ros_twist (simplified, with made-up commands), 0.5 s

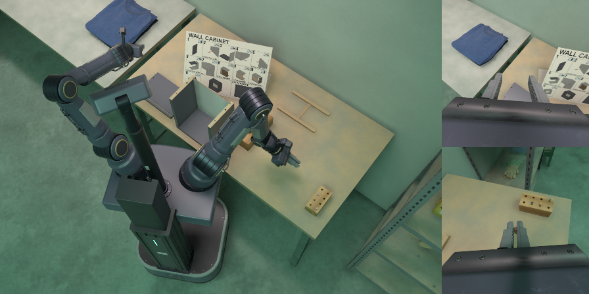R 185 -544 163, -11 -73 -68, -99 15 1, 6. L 536 219 377, 76 2 -65, 3 -100 0, 50. Base. Camera -649 -440 1924, 44 12 -89, 18 -98 -4

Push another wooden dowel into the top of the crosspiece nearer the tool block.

right_twist: {linear: {x: 0.147, y: 0.189, z: 0.100}, angular: {x: 0.00, y: -0.01, z: 0.38}}
right_gripper: {position: 0.000}
left_twist: {linear: {x: 0.000, y: 0.000, z: 0.000}, angular: {x: 0.00, y: 0.00, z: 0.00}}
left_gripper: {position: 0.050}
cmd_vel: {linear: {x: 0.000, y: 0.000}, angular: {z: 0.000}}
